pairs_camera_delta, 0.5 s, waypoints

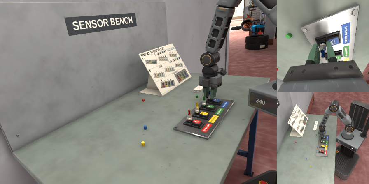R 367 14 938, 13 93 34, 66 17 -73, 23. Base. Camera 435, -13 -93 -34

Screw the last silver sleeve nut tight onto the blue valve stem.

position x=+0 y=-1 z=+0 rotation rx=-7.9 ry=-56.6 rz=-20.8 | base forward=+0 left=+0 turn_left=+0.0
